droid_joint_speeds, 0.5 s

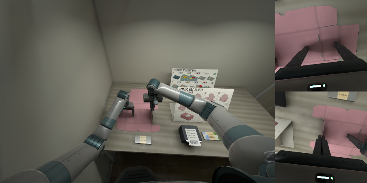R joints 49 29 -64 99 -127 102 -113, 561 -162 122, -1 -8 -100, 14 99 -8, 2. L joints 28 -2 -28 77 11 -102 21, 590 52 15, 0 0 -100, 14 99 0, 110. Torso joints 881. Base. Camera 125 -7 807, 68 -6 -73, -9 -100 0

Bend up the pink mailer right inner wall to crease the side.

[0.02, 0.00, -0.03, -0.01, 0.01, 0.00, 0.01, 0.72, 0.00, 0.00, 0.00, 0.00, 0.00, 0.00, 0.00, 0.14, 0.000, 0.000, 0.000, 0.000]
